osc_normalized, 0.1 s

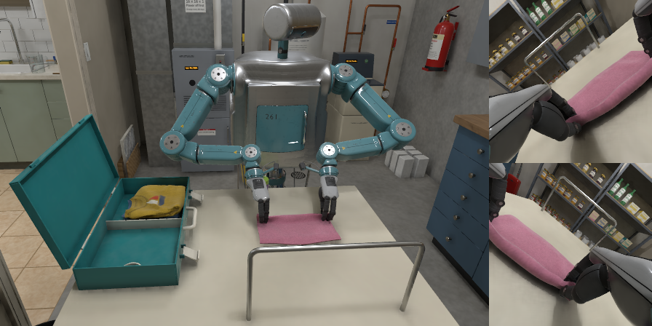R 434 -101 824, 21 9 -97, 98 -1 21, 1, tips 14 35 125, 19 52 125, 4 50 125. L 434 105 824, 21 -9 -97, -98 0 -21, 2, tips 15 -37 124, 21 -54 125, 4 -53 126. Base. Camera 1318 -251 1477, -89 8 -45, 8 100 1

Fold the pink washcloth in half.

[0.000, 0.000, 0.000, 0.000, 0.000, 0.000, 0.74, -0.006, -0.094, 0.013, 0.007, 0.081, 0.007, -0.001, 0.057, 0.000, 0.000, 0.000, 0.000, 0.000, 0.000, 0.000, 0.72, -0.005, 0.088, 0.019, 0.002, -0.075, 0.006, 0.001, -0.068, 0.011, 0.000, 0.000, 0.000]
